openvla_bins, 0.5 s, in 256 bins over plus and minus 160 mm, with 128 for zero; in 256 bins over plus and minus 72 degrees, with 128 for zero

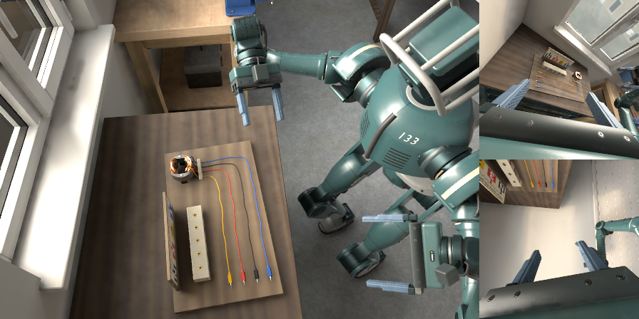R 55 -96 848, 19 98 -3, 94 -17 30, 73. L 254 176 703, -82 9 56, -3 -99 12, 110. Base. Camera 1062, -5 -53 -85

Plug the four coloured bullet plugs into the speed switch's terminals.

108 233 139 134 136 128 135 128 128 128 128 128 128 255 128 128 128
